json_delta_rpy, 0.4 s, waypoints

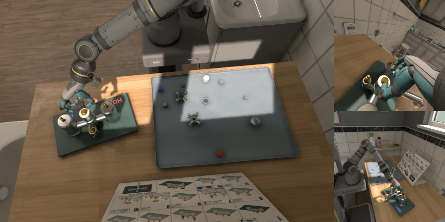R 432 -297 974, 35 10 -93, 26 -97 0, 27, tips 13 12 91, 13 66 92, 5 37 62. Base. Camera 747 -16 1600, -42 0 -91, 7 100 -3

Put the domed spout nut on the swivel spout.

{"arm": {"position": {"x": -0.4, "y": -0.2, "z": 1.5}, "grip": 0.43, "thumb": {"thumb_x": 1.0, "thumb_y": -6.0, "thumb_z": 10.0}, "index": {"index_x": 2.0, "index_y": 10.0, "index_z": 11.0}, "middle": {"middle_x": -1.0, "middle_y": 3.0, "middle_z": 19.0}}, "base": {"forward": 1.0, "left": 0.4, "turn_left": 0.0}}
